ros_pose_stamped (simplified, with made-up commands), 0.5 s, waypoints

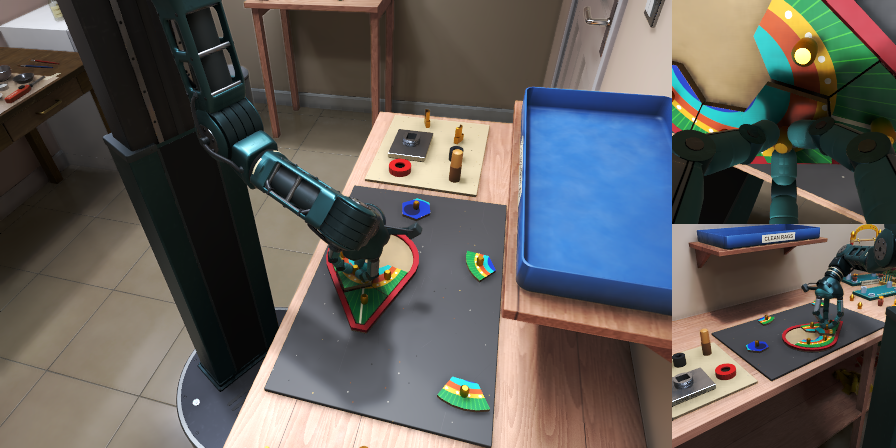R 299 105 50, -24 8 -97, 31 -94 -16, 9, tips 0 -13 152, 10 6 152, -11 7 152. Base. Camera 763 -339 723, -57 49 -66, 69 72 -6
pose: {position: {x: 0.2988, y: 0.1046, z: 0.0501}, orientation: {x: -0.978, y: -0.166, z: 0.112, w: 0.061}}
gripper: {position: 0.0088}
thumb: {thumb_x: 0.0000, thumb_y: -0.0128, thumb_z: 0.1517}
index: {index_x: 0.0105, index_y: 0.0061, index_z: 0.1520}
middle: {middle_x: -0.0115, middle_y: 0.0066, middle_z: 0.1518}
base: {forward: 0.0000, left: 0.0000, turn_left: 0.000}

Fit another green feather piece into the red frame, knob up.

pose: {position: {x: 0.2981, y: 0.1034, z: 0.0403}, orientation: {x: -0.977, y: -0.168, z: 0.114, w: 0.061}}
gripper: {position: 0.0000}
thumb: {thumb_x: 0.0000, thumb_y: -0.0098, thumb_z: 0.1507}
index: {index_x: 0.0065, index_y: 0.0041, index_z: 0.1500}
middle: {middle_x: -0.0074, middle_y: 0.0036, middle_z: 0.1497}
base: {forward: 0.0001, left: 0.0000, turn_left: 0.000}
